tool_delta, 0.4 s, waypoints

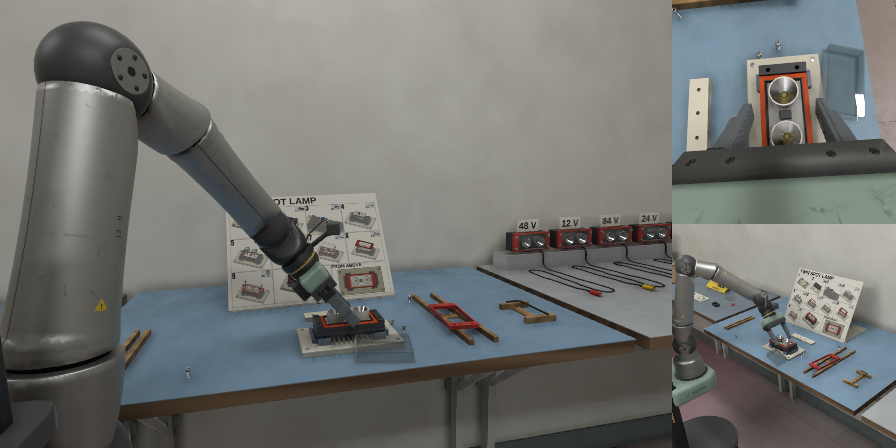R 14 260 710, 62 78 12, 19 0 -98, 71. Base. Camera 318, 0 13 99, 100 3 0

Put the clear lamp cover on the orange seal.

R513500474500500500500
